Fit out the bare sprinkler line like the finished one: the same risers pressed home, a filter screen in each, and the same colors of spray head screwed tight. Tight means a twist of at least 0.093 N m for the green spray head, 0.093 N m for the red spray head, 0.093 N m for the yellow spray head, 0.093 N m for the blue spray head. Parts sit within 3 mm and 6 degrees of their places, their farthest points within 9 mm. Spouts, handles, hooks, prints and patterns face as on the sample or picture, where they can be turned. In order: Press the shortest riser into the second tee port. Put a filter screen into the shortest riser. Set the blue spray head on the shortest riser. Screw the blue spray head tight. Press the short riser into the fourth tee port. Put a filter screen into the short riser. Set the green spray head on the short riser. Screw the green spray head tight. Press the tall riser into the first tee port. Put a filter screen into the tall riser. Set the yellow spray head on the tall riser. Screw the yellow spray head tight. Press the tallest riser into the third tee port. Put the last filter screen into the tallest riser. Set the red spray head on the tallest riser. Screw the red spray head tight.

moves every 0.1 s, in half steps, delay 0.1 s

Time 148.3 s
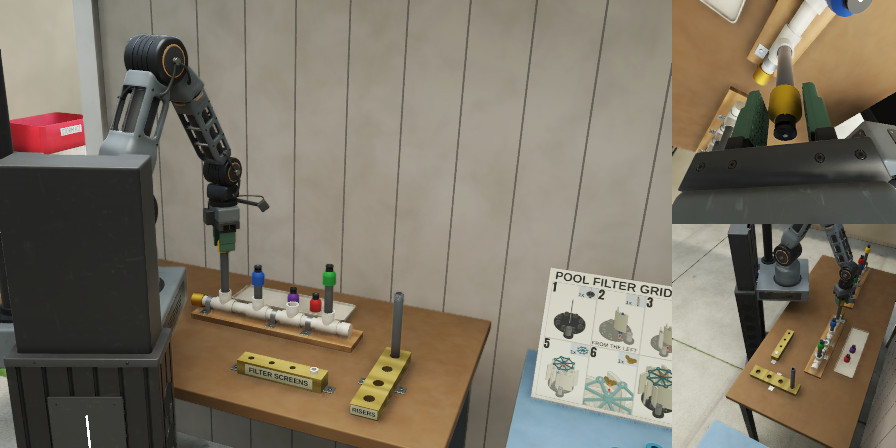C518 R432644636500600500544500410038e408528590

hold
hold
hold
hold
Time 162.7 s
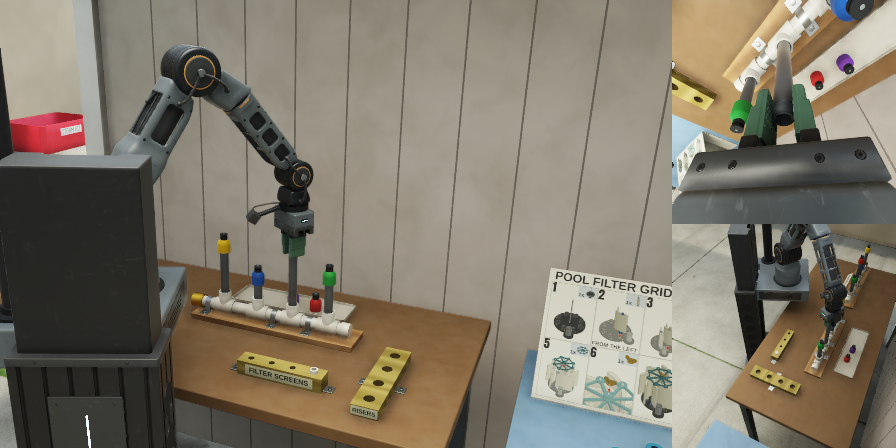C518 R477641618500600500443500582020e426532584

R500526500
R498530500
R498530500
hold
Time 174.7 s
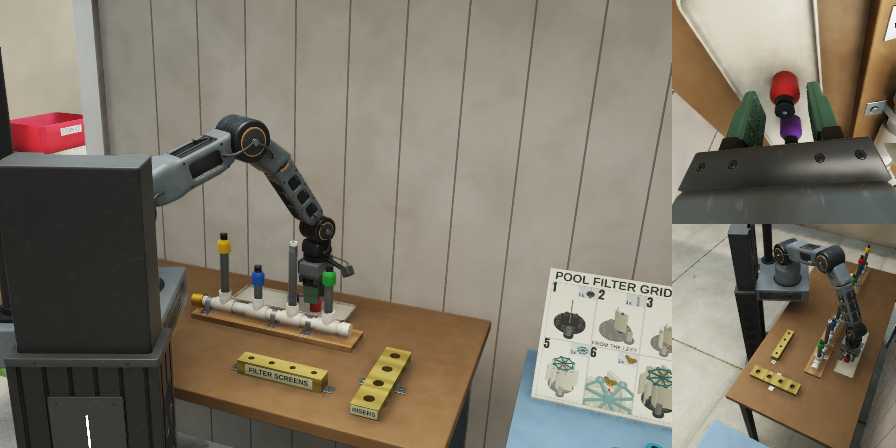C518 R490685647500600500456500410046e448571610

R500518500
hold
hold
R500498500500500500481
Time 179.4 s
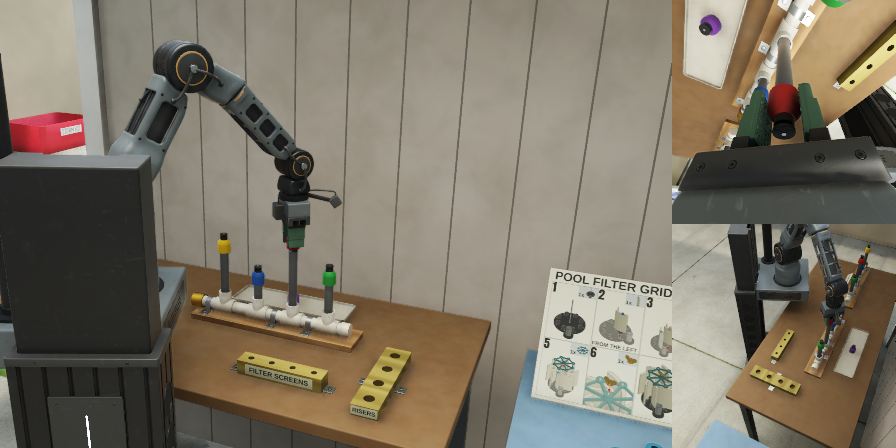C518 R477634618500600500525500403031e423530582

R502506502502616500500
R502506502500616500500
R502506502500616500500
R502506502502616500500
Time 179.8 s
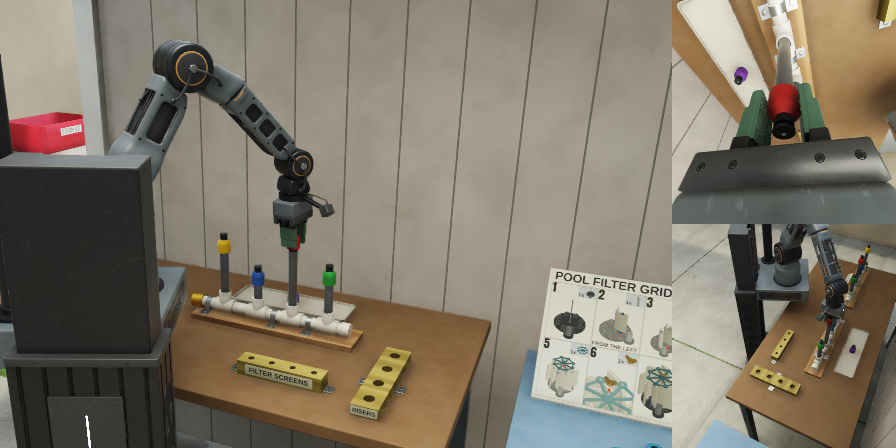C518 R477634618500600500446500416031e423530582

R502504502502616500500
R502504502502618500500
R502504502500618500500
R502504502500616500500
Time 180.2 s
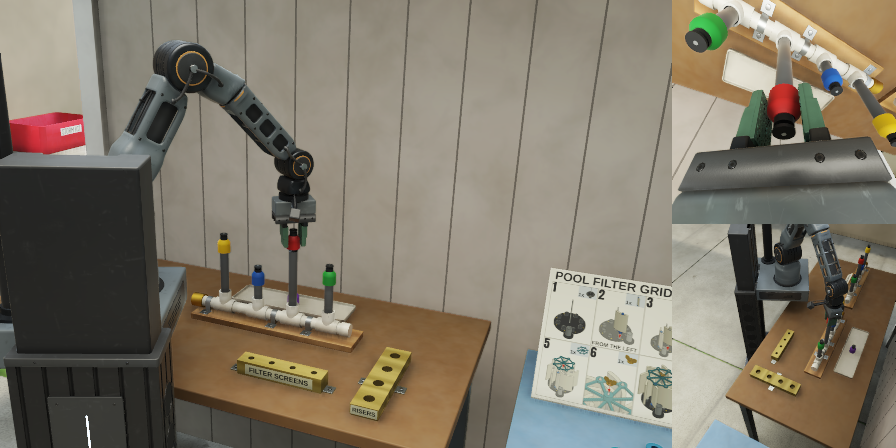C518 R477634618500600500401500483031e423530582

R502504502502616500500
R502504502502616500500
R502504502500618500500
R502504502500618500500
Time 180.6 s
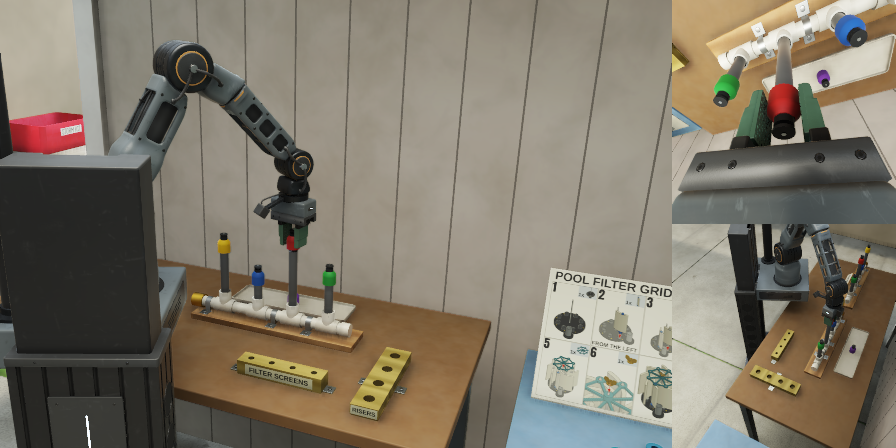C518 R477635618500600500421500562031e423530582

R502504502502616500500
R502502502502616500500
R502502502502616500500
R502502502502616500500
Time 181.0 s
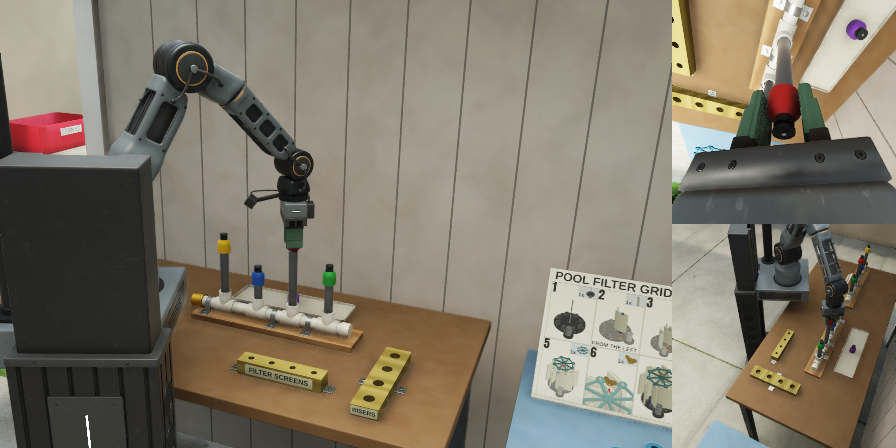C518 R477635618500600500493500600031e423530582

R502502502502616500500
R502502502502618500500
R502502502502618498500
R502502502502616498500
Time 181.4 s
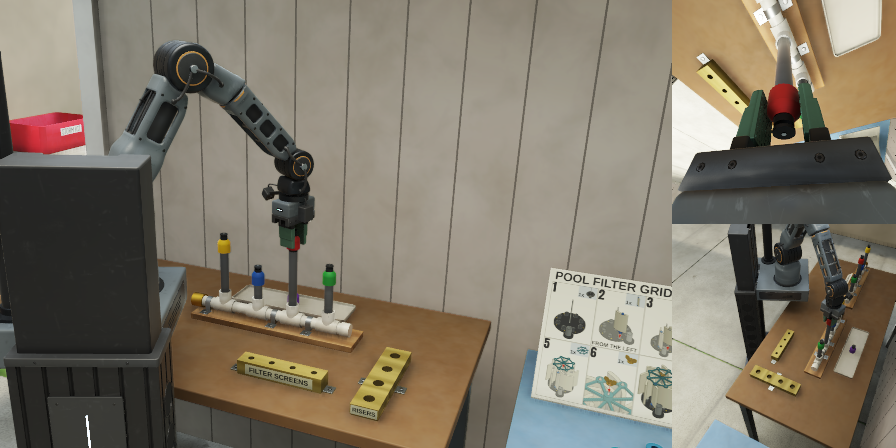C518 R477635618499600500569501572031e423530582

R502502502502616500500
R502502502502616500500
R502500502500618500500
R502500502500618500500
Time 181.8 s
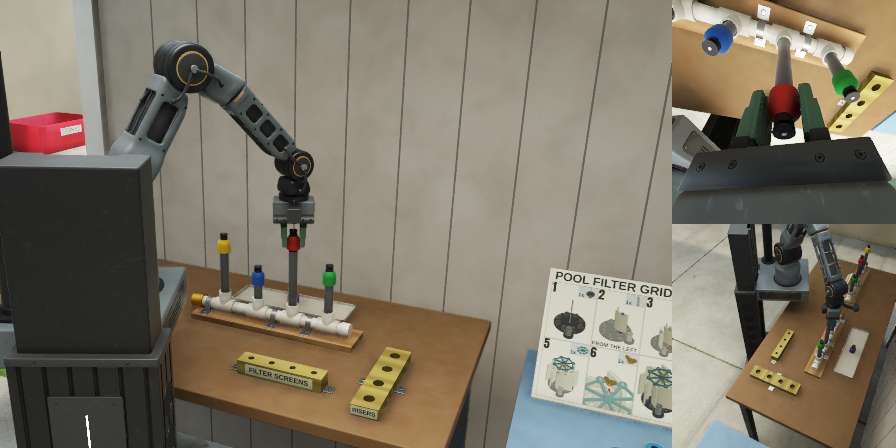C518 R477635618500600500600500497031e423530582

R502500500500608500510
R502500502500570500507
hold
hold
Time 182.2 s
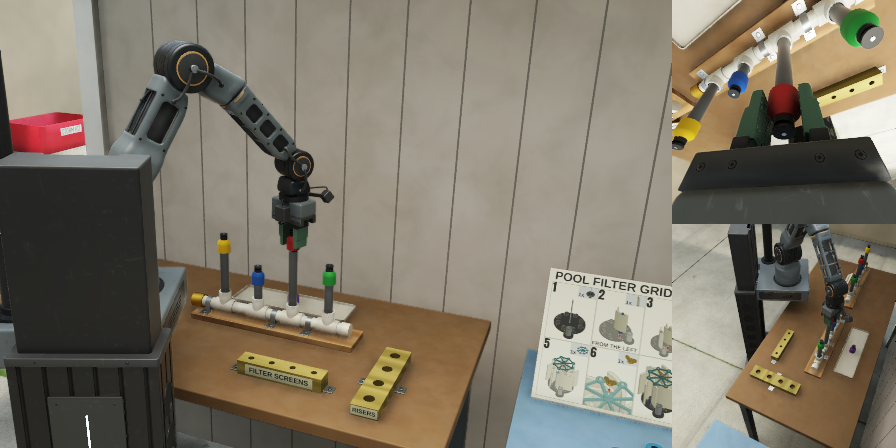C518 R477635618500600500574500433031e423530582

hold
hold
hold
hold
R500500498500454500500
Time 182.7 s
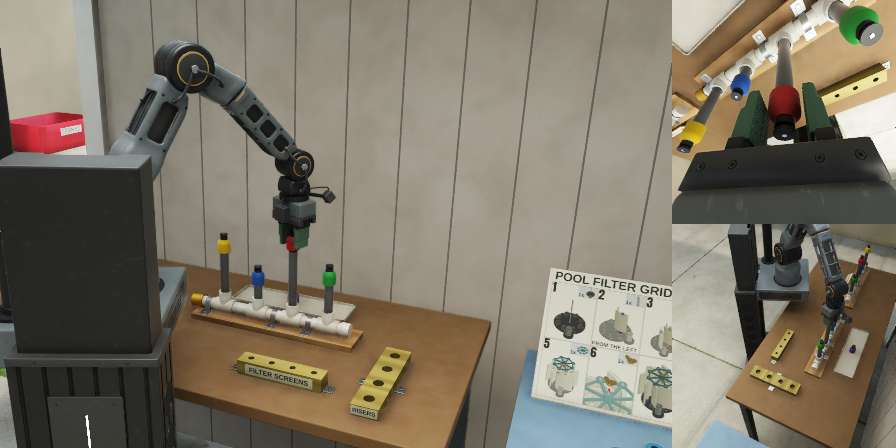C518 R477635618500600500573500431038e423530582

R500500498500408500500
R500500500500386500500
R500500500500384500500
R500500500500384500500
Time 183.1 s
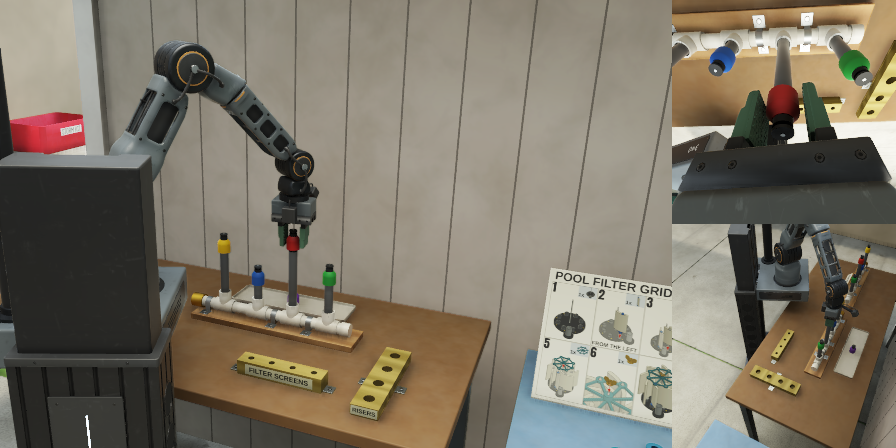C518 R477635618500600500599500488038e423530582

R500500500500386500500
R500500500500386500500
R500500500500384500500
R500500500500384500500
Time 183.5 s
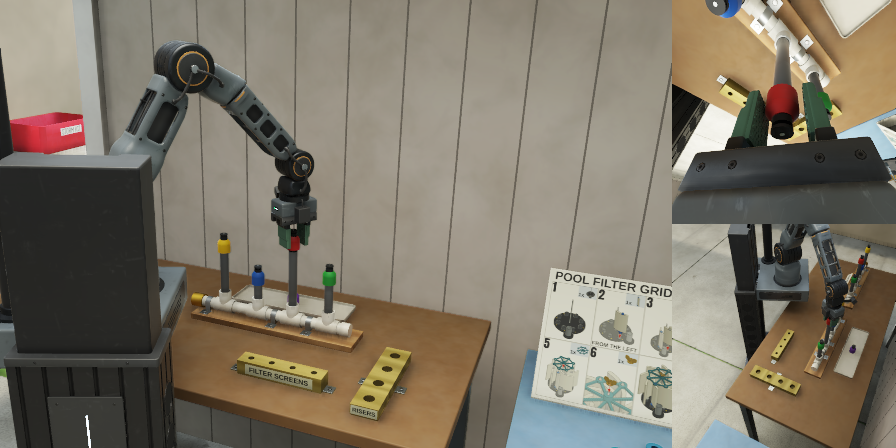C518 R477635618500600500576500565038e423530582

R500500500500384500500
R500500500500384500500
R500500500500384500500
R500500500500386500500
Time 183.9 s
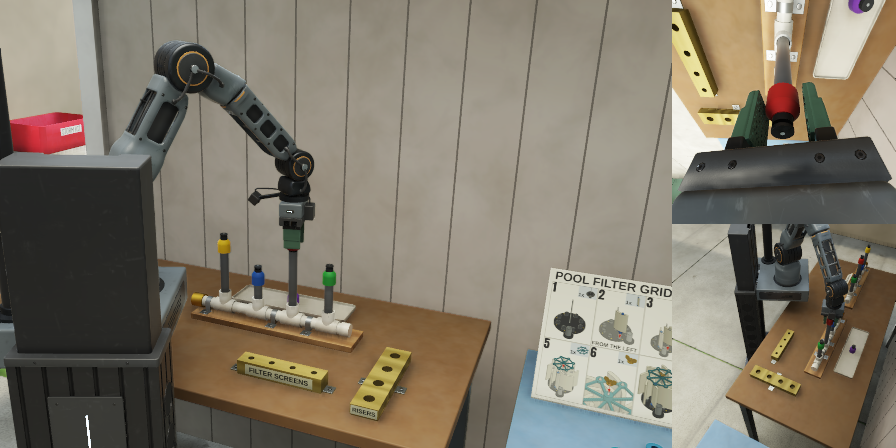C518 R477635618500600500502500600038e423530582

R500500500500386498500
R500500500500384498500
R500500500498384500500
R500500500498384500500
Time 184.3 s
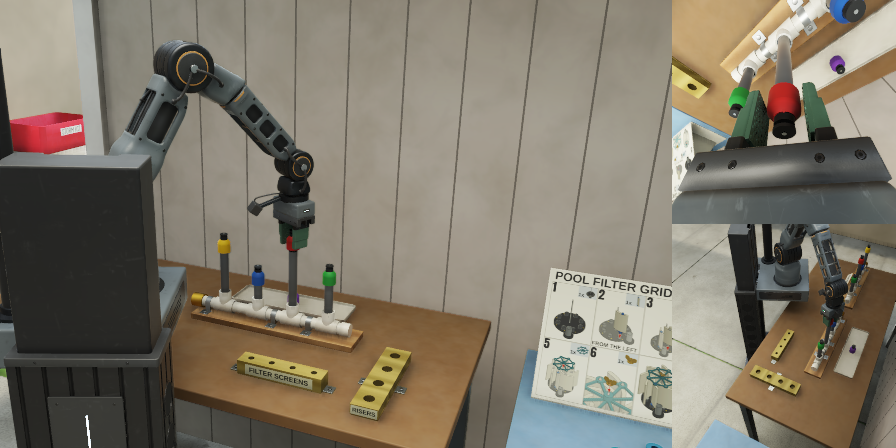C518 R477635618500600500427500569038e423530582

R500500502500384500500
R500500500500386500500
R500500500500386500500
R500500500500384500500
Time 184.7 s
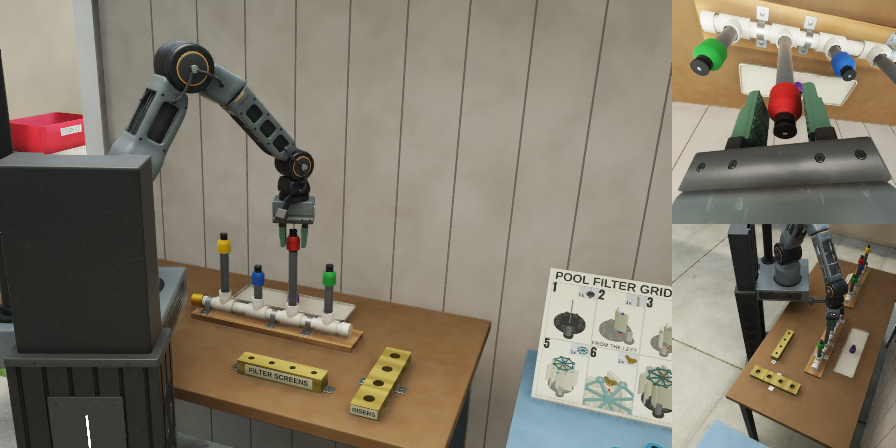C518 R477635618500600500400500493038e423530582

R500500500500392500500
R500500500500432500500
R500500500500474500500
hold
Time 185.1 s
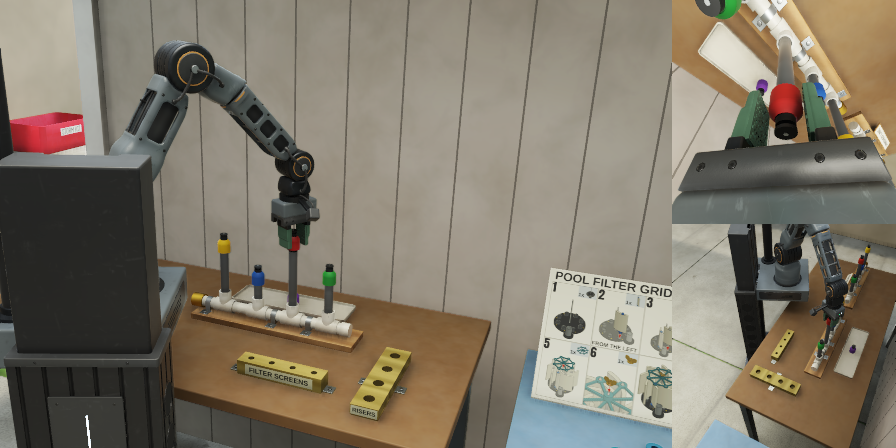C518 R477635618500600500423500436038e423530582

R500500500500500498489
hold
hold
hold
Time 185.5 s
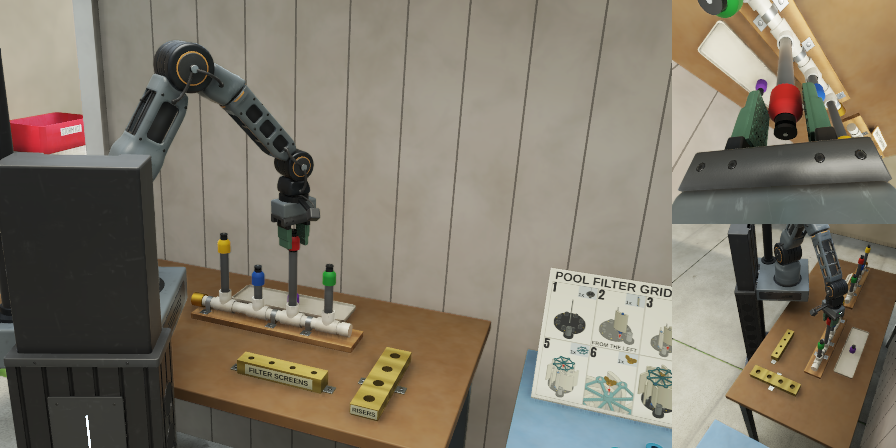C518 R477635618500600500423500436036e423530582

R502498502500500500500
hold
R502498502500508500500
R502500502500546500500
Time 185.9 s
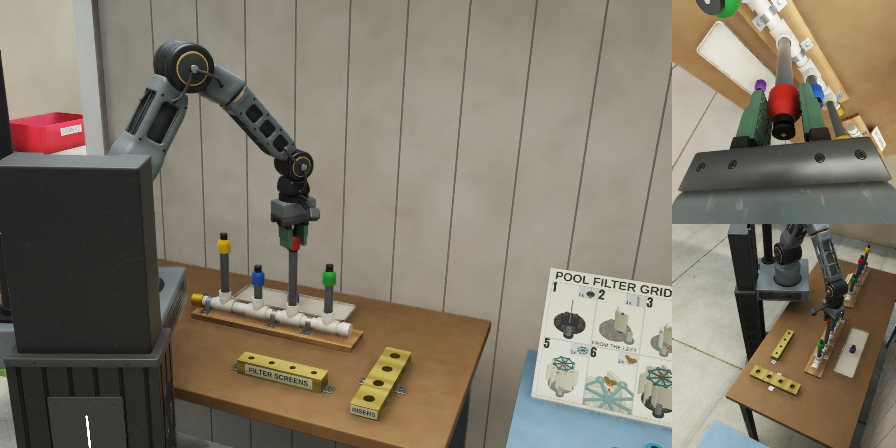C518 R477635618500600500423500436031e423530582

R502500502500588500500
R502500502500612500500
R502500502502616500500
R502500502502616500500
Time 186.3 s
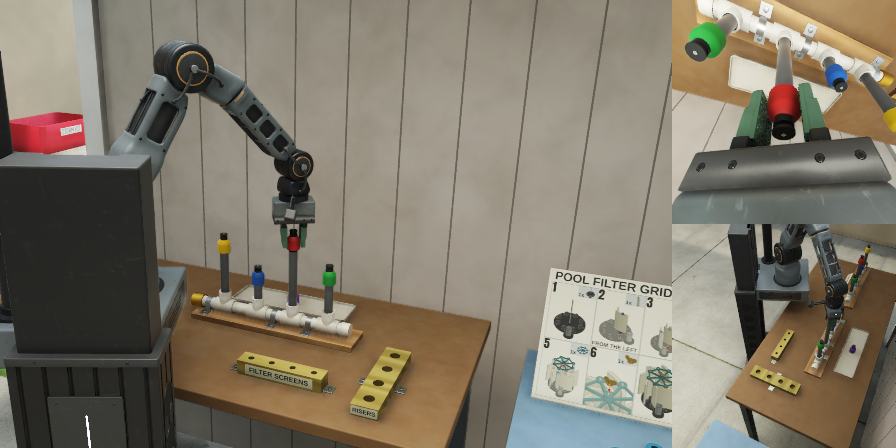C518 R477635618500600500400500493031e423530582

R502500502500616500500
R502500502500618500500
R502500502502618500500
R502500502502618500500
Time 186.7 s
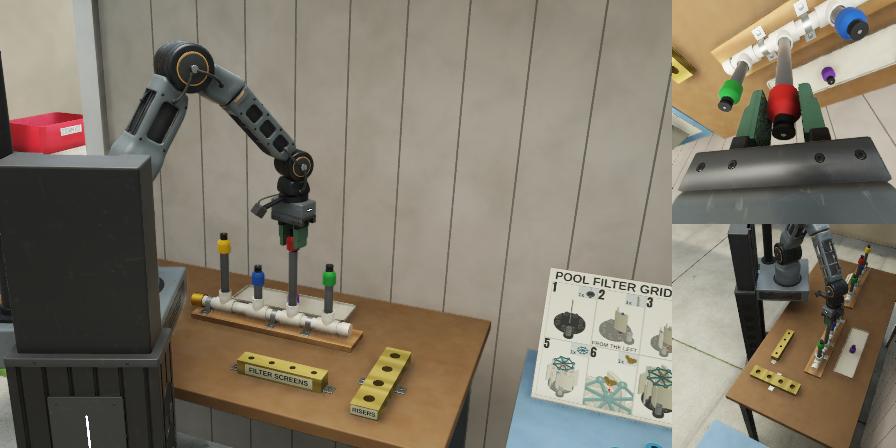C518 R477635618500600499428500569031e423530582

R502500502502616500500
R502500502502616500500
R502500502502616500500
R502500502502618500500
